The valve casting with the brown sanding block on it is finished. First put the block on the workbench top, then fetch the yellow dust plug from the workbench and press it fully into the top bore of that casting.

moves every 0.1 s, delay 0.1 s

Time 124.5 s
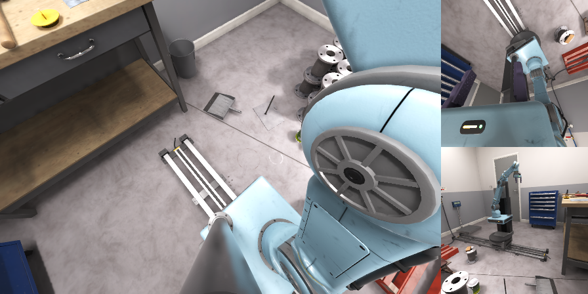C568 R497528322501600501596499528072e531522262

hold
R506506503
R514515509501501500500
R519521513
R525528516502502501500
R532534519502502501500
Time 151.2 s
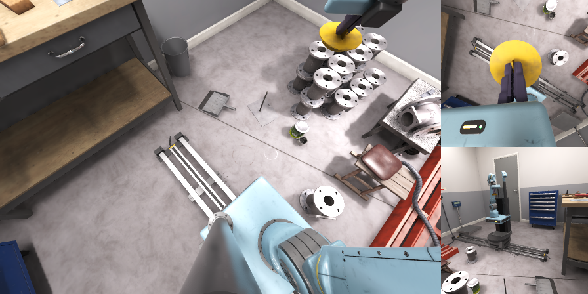C568 R567556340505591540599500490001e552512239

hold
hold
R510514499500503500500
R522530497500505500500
R529539496500507500500
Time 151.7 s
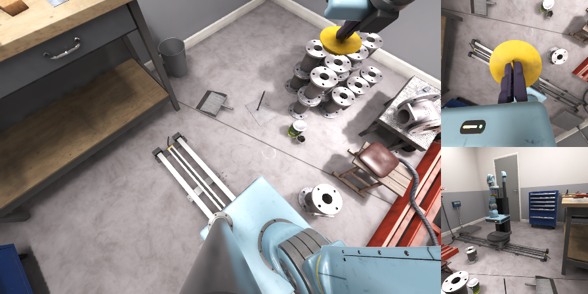C568 R572562340506592540599499486001e553512239

R531541495500508500500
R532543494500507500500
R532544493500507500500
R531544492500508500500
R531544491500508500500
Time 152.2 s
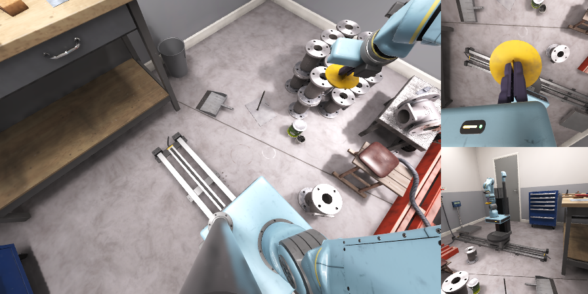C568 R589586336512592538596500471001e553513245

R530543490500508500500
R530542490500508500500
R530542489500507500500
R529543488500507500500
R529543487500508500500
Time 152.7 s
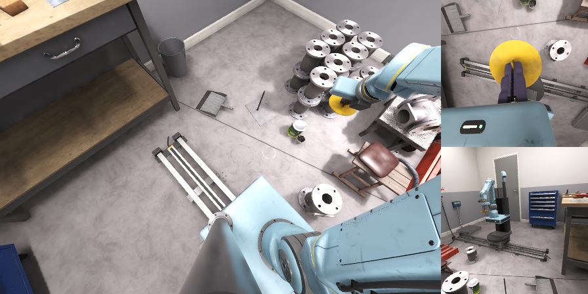C568 R606610330518592536591499458001e557517257

R528543486501508500500
R528542485501508500500
R528542485500508500500
R526540485500507501500e535513516
R524538485501506501500e539514511
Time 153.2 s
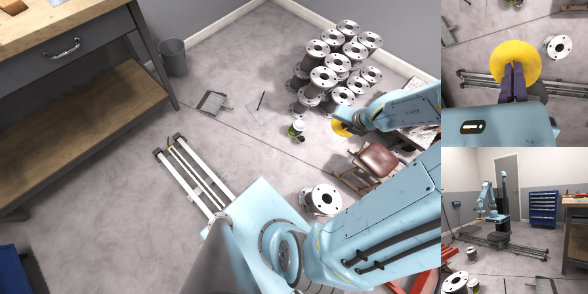C568 R621633322523592533583500444001e572524268

R520531487501505500500e538512504
R515524490500505500500
R512520491500504500500
R512520491500503500500
R514521490501504500500
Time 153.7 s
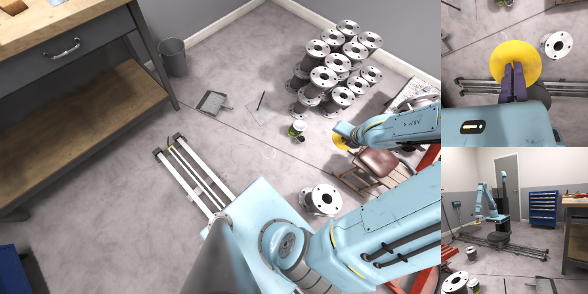C568 R630648315525592531578499438001e592530267

R515524489501505500500
R517526487501505500500
R518530486500506500500
R521536482500507500500
R523542479500507500500
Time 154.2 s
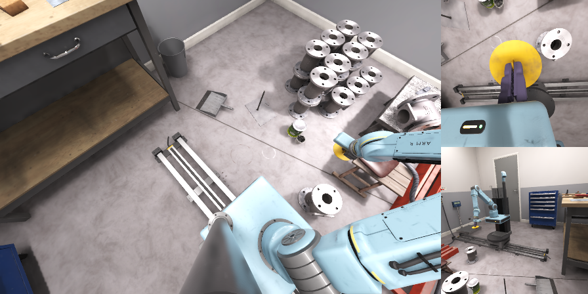C568 R639664307528592528571499430001e618543259

R524543477501508500500
R522543476501508500500
R521543475500508500500
R521543475500508500500
R521543475500508500500
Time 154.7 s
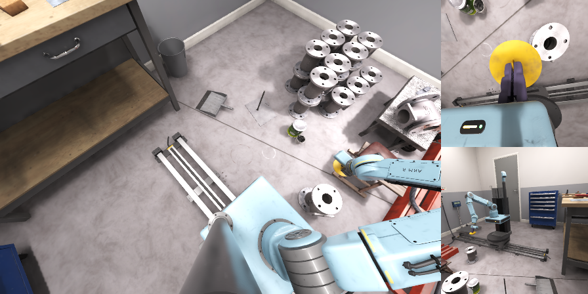C568 R651688294532592524560500420001e640566250

R520543474500508500500
R519543473500508500500
R518543472500508500500
R517542472500508500500
R516543472500508500500
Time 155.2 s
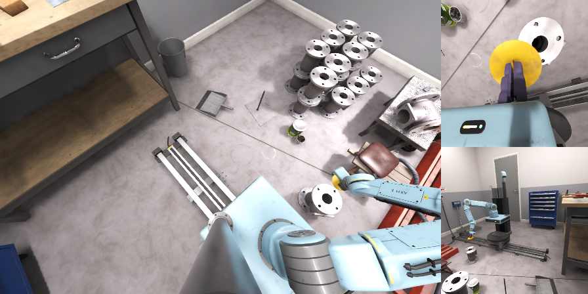C568 R661712279535592518547500412001e652590238

R515543472500507500500
R514544473500507500500
R513544477500506500500
R511545483500505499500
R510545489500504499500
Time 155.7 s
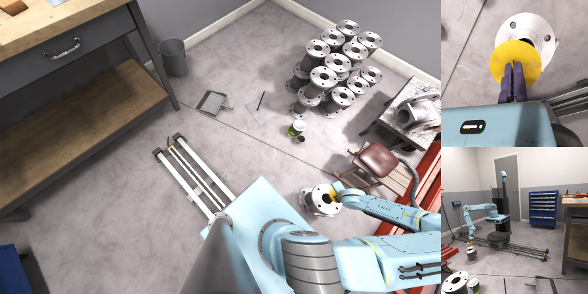C568 R668736266537592514536500407001e656614228

R508542494
R506535498
R504524500e497521504
hold
hold
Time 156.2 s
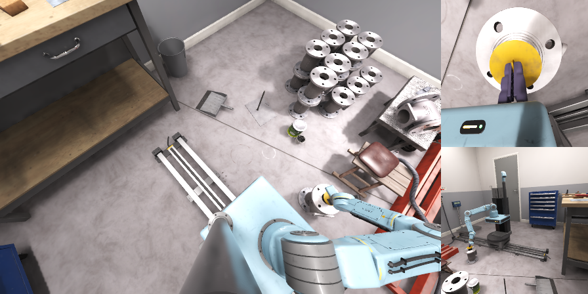C568 R671752264538592513535499406001e655629228

R500500500
hold
R500502500
R501507500
R501512500
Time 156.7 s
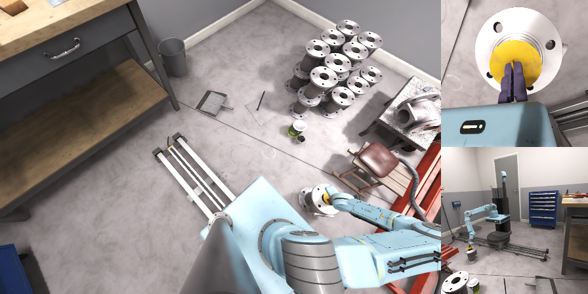C568 R671753264538591513535499406001e655630228

R500513500
R500511500
R499511500
R500511501
R501511500
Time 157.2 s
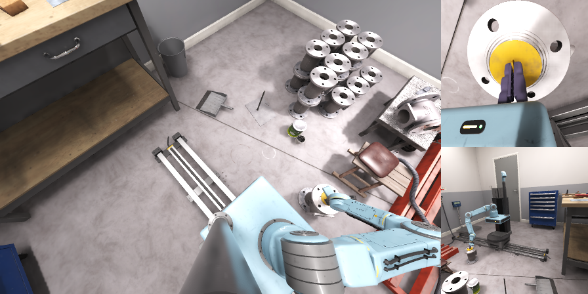C568 R671759265538591514535499406001e654636228

R501514500
R502514501
R502516501500501501500
R503516501
R502512501
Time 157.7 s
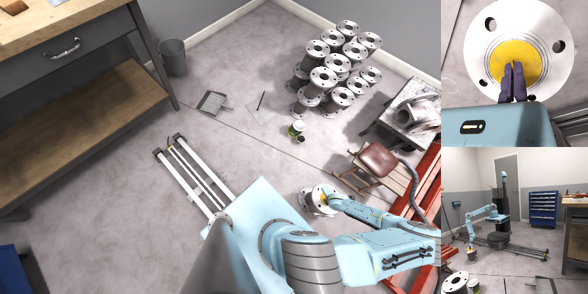C568 R672761265538592513534499406001e653638229

R501507500501500500500
R501503500
R500500500
R500498500
hold
hold
